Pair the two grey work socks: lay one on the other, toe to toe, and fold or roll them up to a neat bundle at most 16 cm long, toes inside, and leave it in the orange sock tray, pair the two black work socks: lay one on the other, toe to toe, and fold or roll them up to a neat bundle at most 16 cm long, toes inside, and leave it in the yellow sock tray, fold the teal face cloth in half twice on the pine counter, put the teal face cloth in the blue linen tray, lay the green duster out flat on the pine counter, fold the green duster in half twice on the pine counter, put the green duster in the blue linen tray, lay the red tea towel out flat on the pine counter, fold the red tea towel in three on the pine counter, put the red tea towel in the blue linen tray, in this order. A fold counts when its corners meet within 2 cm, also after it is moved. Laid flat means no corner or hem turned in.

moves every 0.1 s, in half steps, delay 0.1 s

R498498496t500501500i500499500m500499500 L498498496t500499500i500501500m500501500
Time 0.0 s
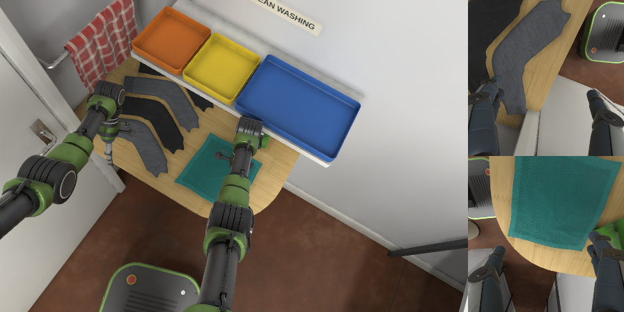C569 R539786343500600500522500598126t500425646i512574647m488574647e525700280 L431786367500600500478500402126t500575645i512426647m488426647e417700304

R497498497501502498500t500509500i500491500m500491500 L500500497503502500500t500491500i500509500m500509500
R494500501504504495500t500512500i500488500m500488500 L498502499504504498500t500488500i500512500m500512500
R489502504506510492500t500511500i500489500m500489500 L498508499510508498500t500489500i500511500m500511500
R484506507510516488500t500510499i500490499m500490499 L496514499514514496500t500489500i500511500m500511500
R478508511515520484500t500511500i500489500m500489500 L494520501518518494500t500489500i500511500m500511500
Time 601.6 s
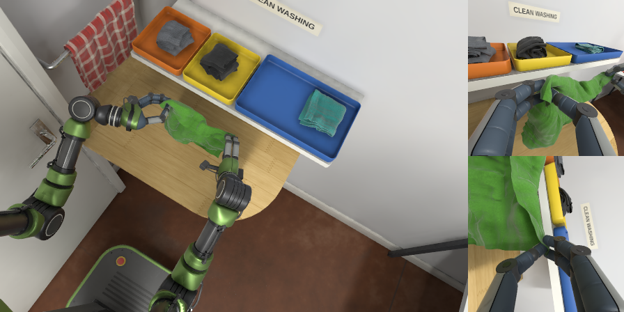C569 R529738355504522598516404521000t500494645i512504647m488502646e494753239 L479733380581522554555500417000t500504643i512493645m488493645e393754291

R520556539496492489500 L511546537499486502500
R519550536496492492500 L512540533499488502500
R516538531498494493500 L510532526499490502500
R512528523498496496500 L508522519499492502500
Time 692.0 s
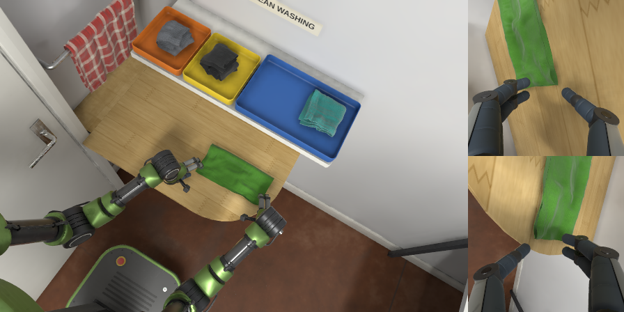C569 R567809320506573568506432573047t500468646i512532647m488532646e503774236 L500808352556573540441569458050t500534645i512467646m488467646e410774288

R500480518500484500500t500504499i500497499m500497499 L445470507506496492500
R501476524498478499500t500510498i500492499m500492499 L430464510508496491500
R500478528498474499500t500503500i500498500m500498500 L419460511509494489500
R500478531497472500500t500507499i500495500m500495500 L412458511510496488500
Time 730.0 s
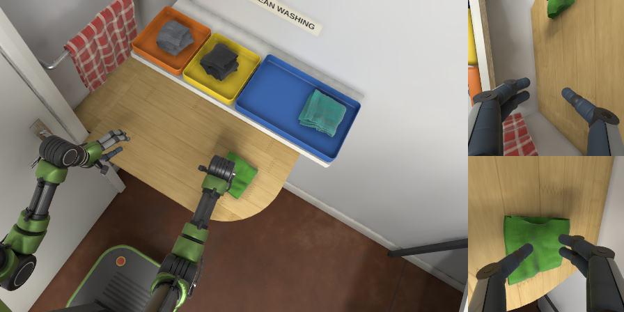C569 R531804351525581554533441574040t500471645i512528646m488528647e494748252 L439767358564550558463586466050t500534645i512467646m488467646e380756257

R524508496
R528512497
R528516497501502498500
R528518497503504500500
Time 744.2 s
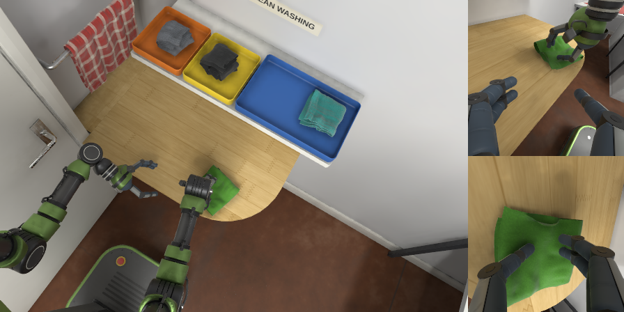C569 R515815337529580552539440570037t500473645i512528646m488528647e486754236 L464801338584553513515500401090t500554645i512447646m488447646e384757268

R484502485500492500500t500495501
R481502482500490500500t500495501
R480502481500490500500t500494501
R478502480500490500500
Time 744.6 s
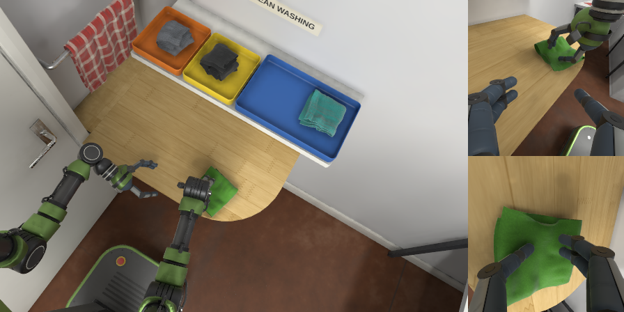C569 R513814336527580554536440571038t500473645i512528646m488528647e485755234 L464801338584553513515500401090t500554645i512447646m488447646e384757268

R478502480500490500500
R479502478500490500500t500494501
R479502478500490500500t500493501
R479502478500490500500
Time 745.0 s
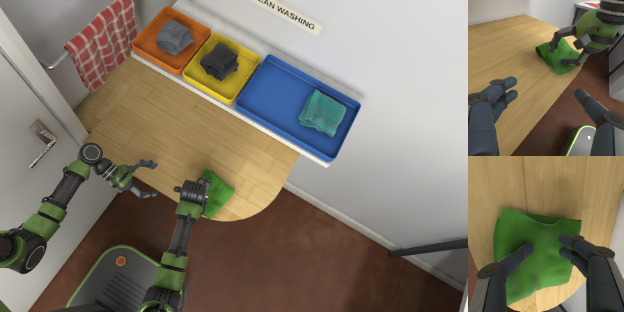C569 R510814333525580555533440573038t500472645i512528646m488528647e484755231 L464801338584553513515500401090t500554645i512447646m488447646e384757268

R478502480500488500500
R478504480500488500500
R478504480500490500500t500493502
R478504480500490500500
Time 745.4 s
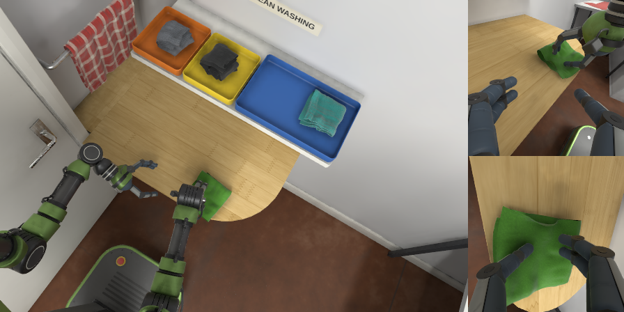C569 R507814330521580557528439575039t500472645i512528646m488528647e483756227 L464801338584553513515500401090t500554645i512447646m488447646e384757268

R478504480500490500500
R478504480500490500500t500492501
R478504480500490500500
R479504478499490502500
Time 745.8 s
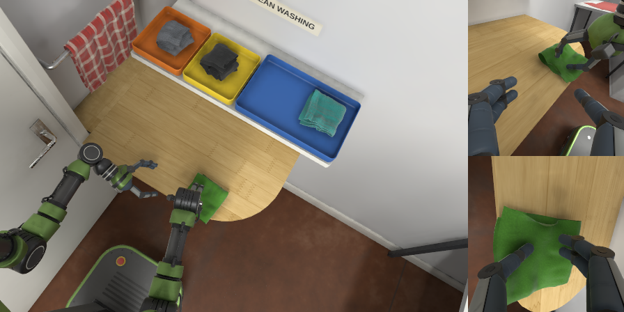C569 R504814328519579558524439576039t500472646i512528646m488528647e482756224 L464801338584553513515500401090t500554645i512447646m488447646e384757268

R481504479499490502500t500492501
R481504482499490502500
R484504485500492500500t500491501
R487504487
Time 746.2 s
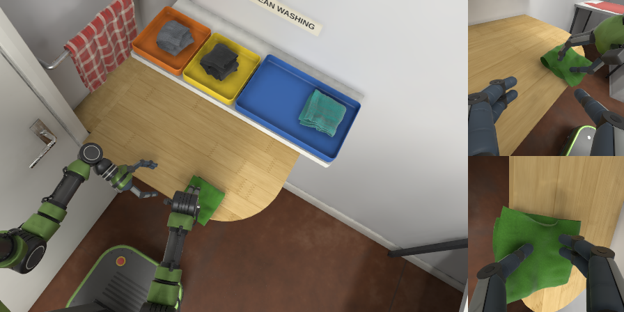C569 R501814326516580558521440577039t500471645i512528646m488528647e482756222 L464801338584553513515500401090t500554645i512447646m488447646e384757268

hold
R495504493500498500500
hold
hold
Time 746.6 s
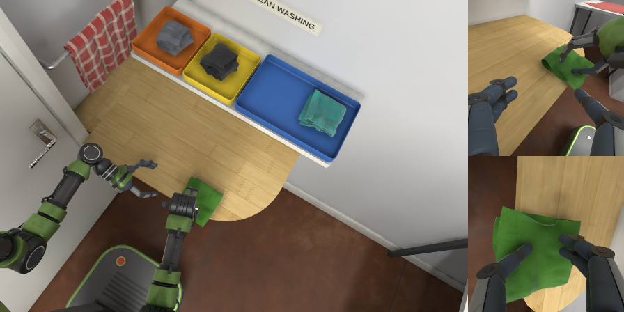C569 R500814324514580559518440577039t500471645i512528646m488528647e482756220 L464801338584553513515500401090t500554645i512447646m488447646e384757268

hold
R498500496 L497498500
R498494496 L494494501500498500500
R498484496 L487492503
R498476496t500488501i500505500m500505500 L483488505498496499500
R494472492t500490500 L479486506500494497500
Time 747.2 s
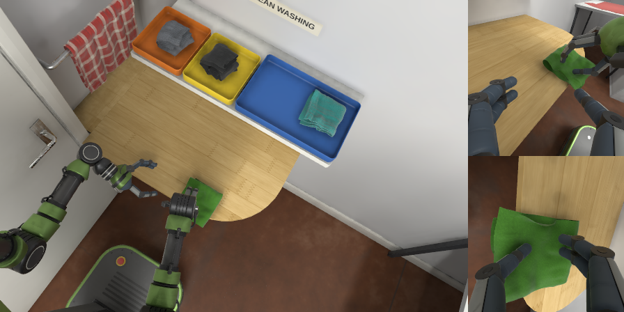C569 R500813324514580559518440578045t500466646i512528646m488528647e482757220 L463800338584553514516500401090t500554645i512447646m488447646e384757268

R490470487504502498500t500497500 L477482507500492497500
R484478479507504498500t500505499 L475482508501492498500
R478484470511508496500t500507499i500501500m500501500 L475480508501492498500
R475492461514508496500 L474480510501494498500
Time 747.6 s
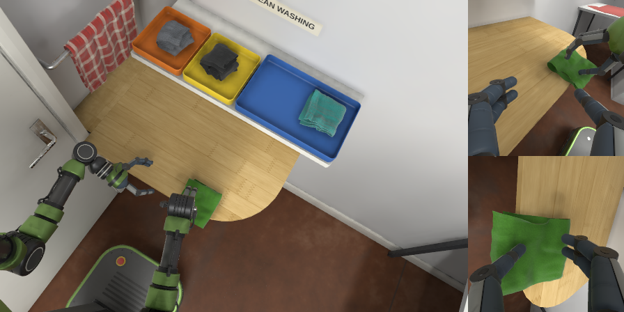C569 R498809322515579560519438576053t500462646i512532646m488532647e481757216 L460798340584552517520500402090t500554645i512447646m488447646e383757266

R473494457515508497500t500497500i500506500m500506500 L474482510501494498500
R474498456517508495500t500496500 L474482510501494498500
R474502459519510495500 L474482510501492498500
R477514461521512494500m500502500 L475482508500492497500
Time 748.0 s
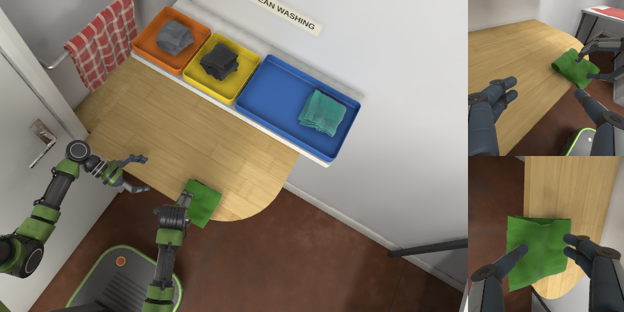C569 R494808316520573565521432570058t500462645i512537646m488537647e480756205 L456795342584551520523500403090t500554645i512447646m488447646e383756264

R478524464523512493500 L477484507
R484534472521510494500 L482486506500496497500
R490540481518508494500 L486490504501496498500
R497546495
